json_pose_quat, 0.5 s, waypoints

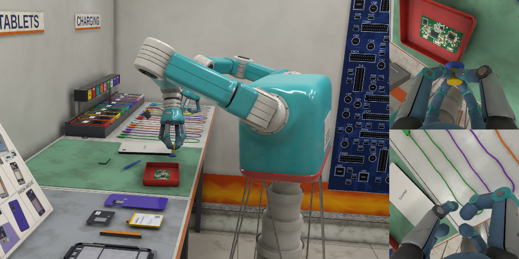R 469 -150 915, 33 12 -94, -88 -33 -35, 6, tips 0 0 123, 19 0 91, 0 19 91, -19 0 91. L 353 185 879, -20 30 -93, 98 1 -20, 11, tips 0 12 119, 11 0 120, 0 -12 121, -13 0 121. Base. Camera -225 1464 1303, 35 -90 -25, -93 -38 4
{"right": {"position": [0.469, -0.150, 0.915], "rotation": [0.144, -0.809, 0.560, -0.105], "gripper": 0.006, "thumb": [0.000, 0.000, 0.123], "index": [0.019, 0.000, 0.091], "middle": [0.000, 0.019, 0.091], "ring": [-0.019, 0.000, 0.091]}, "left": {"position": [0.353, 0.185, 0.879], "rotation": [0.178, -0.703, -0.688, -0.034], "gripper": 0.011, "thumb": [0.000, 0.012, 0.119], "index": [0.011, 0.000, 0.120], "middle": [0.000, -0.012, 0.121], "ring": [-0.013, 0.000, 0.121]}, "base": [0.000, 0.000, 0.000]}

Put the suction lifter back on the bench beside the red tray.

{"right": {"position": [0.468, -0.150, 0.915], "index": [0.019, 0.000, 0.092], "middle": [0.000, 0.020, 0.091], "ring": [-0.019, 0.000, 0.092]}, "left": {"position": [0.348, 0.141, 0.869], "rotation": [0.066, -0.627, -0.777, -0.008], "gripper": 0.000, "thumb": [0.000, -0.015, 0.097], "index": [-0.028, 0.000, 0.080], "middle": [0.000, 0.028, 0.080], "ring": [0.027, 0.000, 0.079]}}
